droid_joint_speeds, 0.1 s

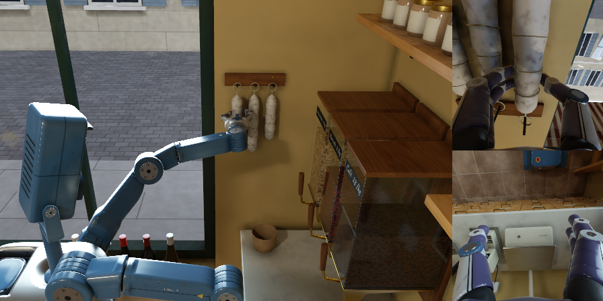R joints 162 0 79 0 -81 -90, 547 -225 343, 0 0 -100, 0 100 0, 126, tips 0 -75 146, 12 74 147, -12 74 147. L joints 148 20 47 -104 -76 -7, 591 648 607, 2 100 0, -100 2 -1, 34, tips 0 25 145, 12 -26 146, -12 -25 146. Torso joints 741. Camera 539 -838 1236, 1 88 -47, 100 0 1

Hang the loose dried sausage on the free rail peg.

[0.00, 0.01, 0.00, 0.00, 0.00, 0.00, 0.00, 0.000, 0.000, 0.000, 0.000, 0.000, 0.000, 0.000, 0.000, 0.000, 0.00, 0.02, 0.08, -0.04, 0.00, 0.08, 0.85, 0.000, 0.000, 0.000, 0.000, 0.000, 0.000, 0.000, 0.000, 0.000, 0.000]
